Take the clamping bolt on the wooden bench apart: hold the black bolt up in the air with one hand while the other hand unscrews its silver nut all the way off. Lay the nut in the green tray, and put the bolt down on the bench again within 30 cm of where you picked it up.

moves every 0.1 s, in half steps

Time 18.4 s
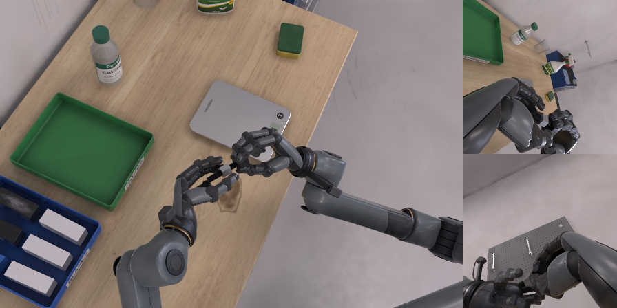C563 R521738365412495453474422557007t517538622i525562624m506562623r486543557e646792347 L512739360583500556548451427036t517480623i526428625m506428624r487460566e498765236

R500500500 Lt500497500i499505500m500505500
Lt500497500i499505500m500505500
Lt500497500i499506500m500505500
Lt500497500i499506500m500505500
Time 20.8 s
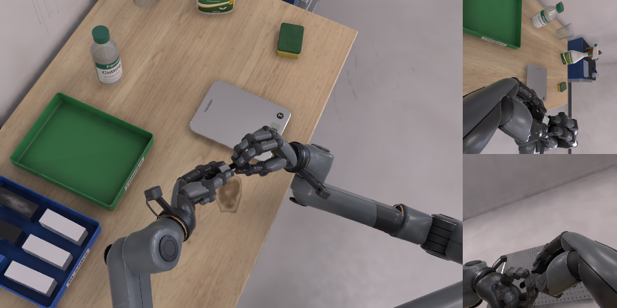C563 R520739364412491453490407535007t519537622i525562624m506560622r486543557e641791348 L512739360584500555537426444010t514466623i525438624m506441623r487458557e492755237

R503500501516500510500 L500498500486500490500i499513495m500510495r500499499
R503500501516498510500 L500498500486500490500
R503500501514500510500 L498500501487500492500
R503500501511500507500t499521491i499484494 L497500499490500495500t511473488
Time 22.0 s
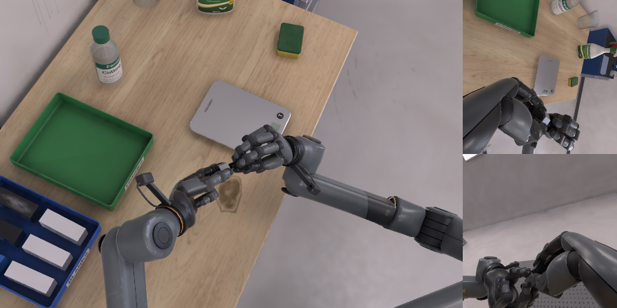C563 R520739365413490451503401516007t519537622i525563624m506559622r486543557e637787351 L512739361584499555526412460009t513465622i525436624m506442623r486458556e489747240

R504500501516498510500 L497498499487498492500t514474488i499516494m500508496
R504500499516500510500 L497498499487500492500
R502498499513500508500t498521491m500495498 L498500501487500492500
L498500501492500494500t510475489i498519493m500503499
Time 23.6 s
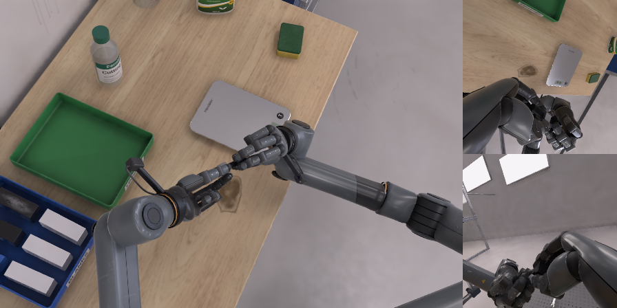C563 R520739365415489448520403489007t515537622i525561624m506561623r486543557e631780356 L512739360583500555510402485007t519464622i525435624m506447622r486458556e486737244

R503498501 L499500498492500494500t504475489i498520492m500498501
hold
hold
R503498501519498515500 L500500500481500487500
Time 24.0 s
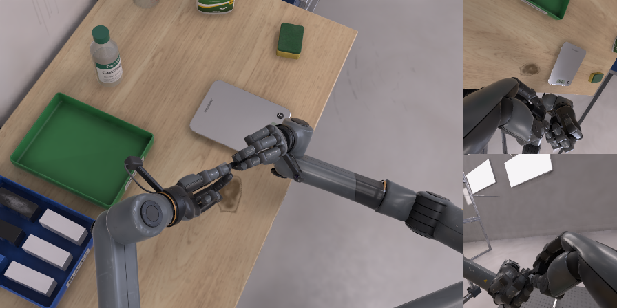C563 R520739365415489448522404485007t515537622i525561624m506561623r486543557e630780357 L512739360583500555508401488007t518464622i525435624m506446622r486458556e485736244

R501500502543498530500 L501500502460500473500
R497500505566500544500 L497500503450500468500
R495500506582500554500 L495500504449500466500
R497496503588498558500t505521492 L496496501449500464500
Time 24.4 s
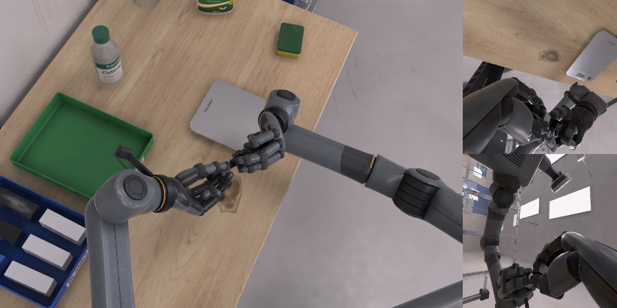C563 R520740366420489442551438441007t516537622i525561624m506561624r486543557e619764363 L512738361583500555483405526007t517464622i525435624m506446622r486458556e484724252

R498494501590498559500 L497496497444500461500
R501492502592500559500 L496496499430500453500
R501494504592500559500 L497500503417500444500
R502494506592498559500 L499502504410502441500
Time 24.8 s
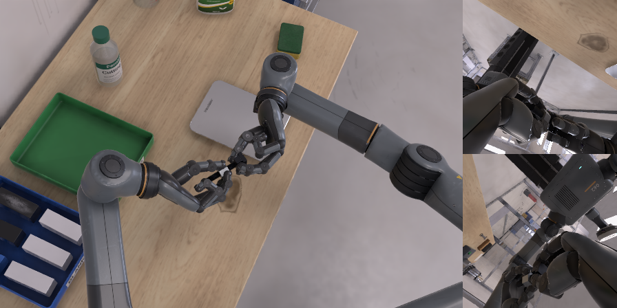C563 R519739366423496436563513424007t518537622i525561624m506560623r486543557e611744367 L511738360583500556454444568007t518463622i525434624m506445622r486458556e481731264

R504494505593498561500 L499502504407502439500
R503494503590500559500 L499502503410502441500
R504494501590500559500 L500502500409500439500
R504494501591500561500 L499504498409500437500t505477490i498522492m500499501
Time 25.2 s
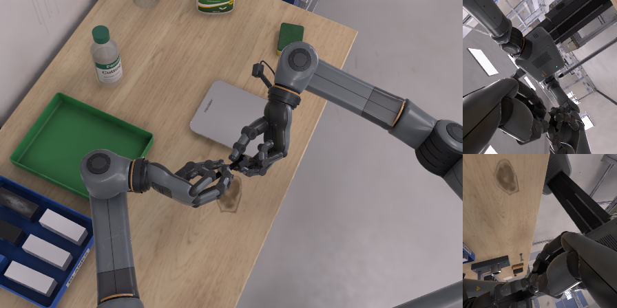C563 R519738366424506435542580457007t518537622i525561624m506560623r486543557e623737376 L511738361583500555446521581007t518463622i525434624m506445622r486458556e481740273

R504494501593502561500 L497506499407500437500e501516485
R506494500591502561500 L498506501407500439500
R506494498591502561500 L499506498409500439500
R508496498591502561500 L499506496409500437500
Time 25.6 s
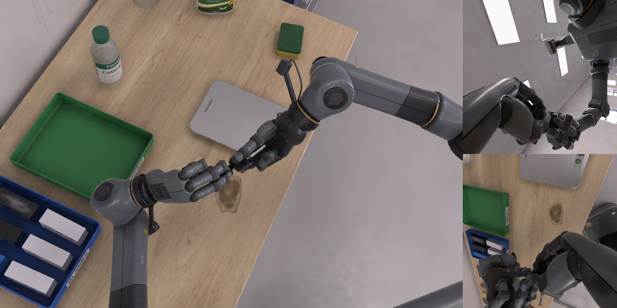C563 R519738366420512442499598521007t518537622i525561624m506560623r486543557e640735383 L511739362584500555471585544007t517464622i525435624m506445623r486458556e481742267

R507496496591502561500 L499506496407500437500
R508498498590502559500 L501504496407500439500e503436438
R508498498590502559500 L501504496407498439500
R510500497586500559500e549526497 L503504495407498437500
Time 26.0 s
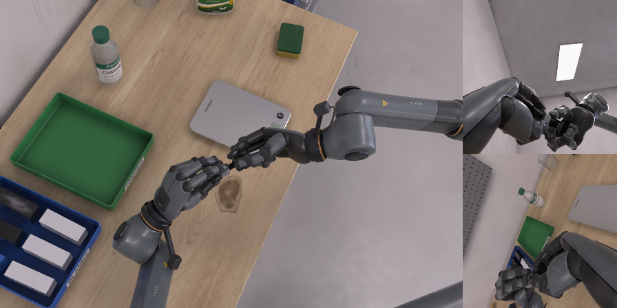C563 R519737366414512450463555575007t518537622i525561624m506560623r486543557e654735384 L511740361584500555515596478007t517464622i525435624m506445623r486458556e482730255

R509500495580500554500t502521491i499486494e535552491 L505504494407500439500
R509502495578500553500 L505504494407500439500
R507502496570500549500 L503502495415500443500
R508502498543500530500e510584474 L503502495445500465500
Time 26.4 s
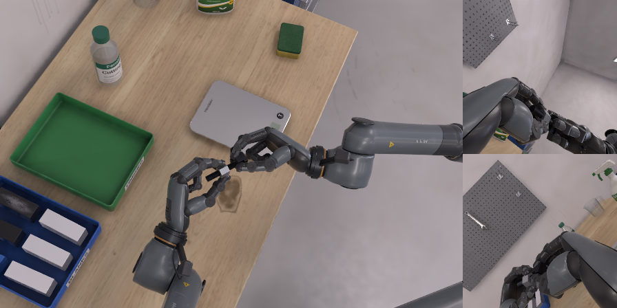C563 R520737365411506454454494588007t517537622i525561623m506560623r486543557e659750381 L512741360584499555547552429007t517464622i525435624m506445623r486458556e489704249

R506500498515502514500e505546484
L497502499495500497500
R501500497498500501500
hold
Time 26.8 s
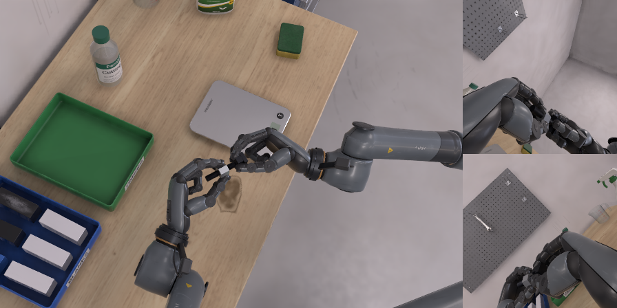C563 R520738365411506455455490589007t517537622i525561623m506560623r486543557e660755379 L511741360584499555549547427007t517464622i525435624m506445623r486458556e491700249

hold
R506498500496498501500e503510497 L501500497503500501500t504482493i499517494m500499501
R504498499496498499500e503512495 L501500497503500503500t501494498i499506498
R504500499493500498500 L499502498506500505500t500501500i500499500m500499500
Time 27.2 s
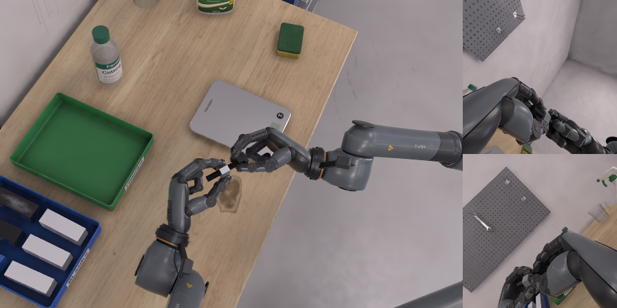C563 R520737365411506455454491588007t517537622i525560623m506560623r486543557e659756379 L512741360583500555548549427008t517464622i525433624m506445623r486458556e491700249

R504498499493500498500 L499500498506500505500t500501500i500499500m500498500
R504500499493500498500 L501500497506500505500t500502500i500499500m500498500
R504498499490500495500 L502498499511500507500t500502500i500499500m500497500
R502498499474500485500 L502500499529500518500t500507500i500496499m500491500r500501502
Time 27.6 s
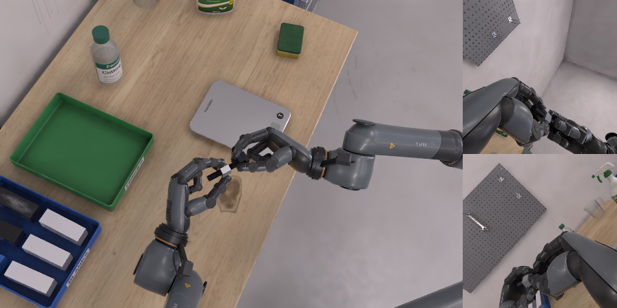C563 R521737365411506454454500589007t517537622i525560623m506561623r486543557e660755379 L512741360583500555545557431014t517467623i526431625m506442623r486458556e490702249

R500498500458500473500e493452517 L502500499548500531500t500512501i501490500m500485501r500501505
R497496503439500461500 L498500501571500547500t500511501i501493500m500484501r500501505
R497498503425498450500 L498498501590500558500i500498501m500492501r500501506
R497496505413498444500e461452510 L501498502598500563500i500502500r500501505e477622539
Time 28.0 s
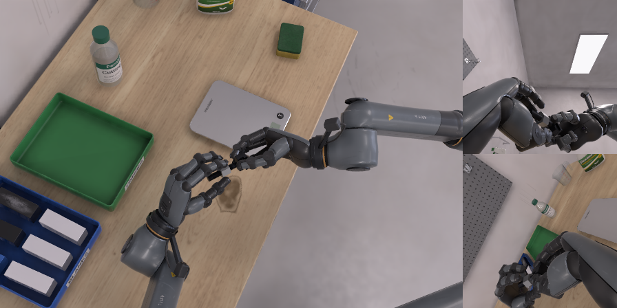C563 R520738366413510451460545580007t516537622i525560623m506561623r486543557e657743383 L512740360583499555522592467036t517478623i526424625m506426624r487459562e484723252

R497498505405500438500e447468504 L503500501598500565500i500504500m500501500r500501504
R499498503403498439500 L503498503596500566500
R499498503400498437500 L503498501598500565500r500500501
R497500503402498437500 L501496502598500563500
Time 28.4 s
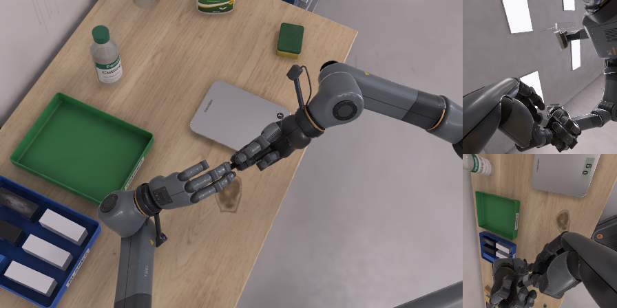C563 R520738367419511442502599517007t517537622i525561623m506561623r486543557e644738383 L512740361583499556470583546035t516479624i526427625m506427624r487460566e482741264

R496502501402500437500 L501496502598500565500e499512555
R498504501402500437500 L501494502596500566500
R500506500402500437500 L502494499596500566500
R501506497402500437500 L502494499596500566500
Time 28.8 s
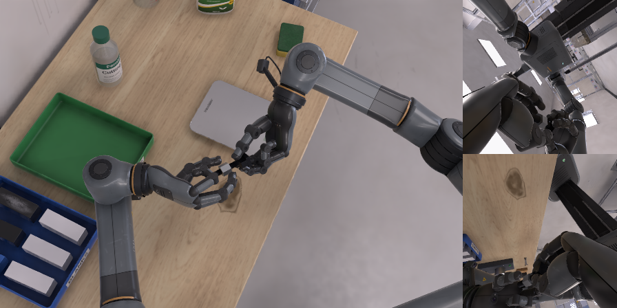C563 R520738367423504436546574451007t517537622i525561623m506561623r486543557e626737378 L512740361583499556445511583035t516479624i526427625m506427624r487460566e481741272

R501508496400500435500 L502494499598500565500
R501508496400500435500 L502496499598500565500e496456468
R501506496402500437500 L501498497596500566500
R502506493400500437500 L501496497593498563500
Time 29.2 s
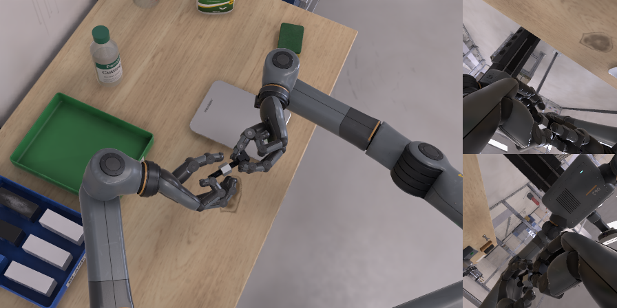C563 R520739367423496436564507423007t517537622i525560623m506561623r486543557e612744368 L512739361583499555456439566035t516479624i526427625m506427624r487460566e481733266

R503506491402500437500 L501496497585498557500
R504506492402500437500 L503498497570500549500
R505502496402500437500e567618479 L504500499557500541500
R505500496411500444500 L506500500553500536500e512516452
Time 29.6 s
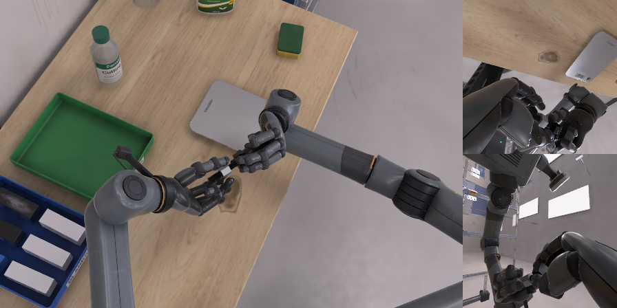C563 R521739365419489443543422454007t517537622i525560623m506561623r486543557e619764363 L512739361583500555489402516035t516479624i526427625m506427624r487460566e484723251

R505500496419502448500 L504500499558500538500
R503498495419502448500 L499500496568500543500
R502498493410502442500 L499500496582500554500
R502496493405502438500 L501498496593500561500
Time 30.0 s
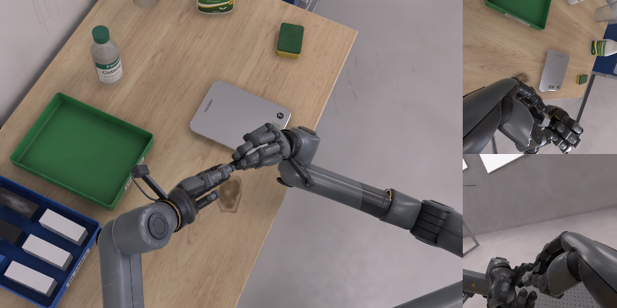C563 R521739365415490449510401503007t517537622i525560623m506561623r486543557e634784354 L512740361584500555519407470035t516479624i526427625m506427624r487460566e487741241

R505494494402502437500 L501498496598498563500e558632457
R505496496419502448500 L501498497581498552500
R503500497459502475500 L502500499539500525500
R500502500489502493500 L501502502511500507500
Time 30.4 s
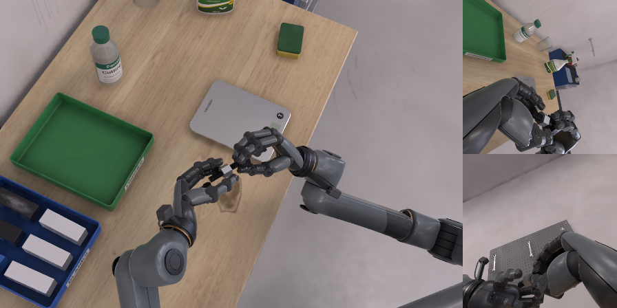C563 R521738365411494454477420555007t516537622i525560623m506561623r486543557e645793346 L512739360583500555547448429035t516479624i526427625m506427624r487460566e497763235

R498502501
hold
R501496496503500501500i499487495m500490495 L502498499497500497500t500495500i500505500m500504500
R499496498507502502500 L500498500494500495500t500490500i499510500m500510500
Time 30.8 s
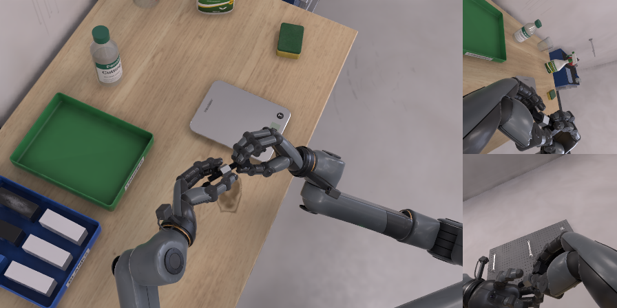C563 R521738365411495454477419554007t516537622i525560623m506561623r486543557e646793346 L512739360583500555547446430030t516476624i526430625m506429624r487460566e497763235

R500498500509502501500 L498500501494500495500t500489500i499511500m500511500
R500500500508502504500 L498500501494500495500t501497500i500502500m500501500
R500502500506500505500 L500500500492500496500t501489497i500505498m500504498r500500498
R500500500506500505500 L502498499492500494500t503479492i499511496m500508496r500500497
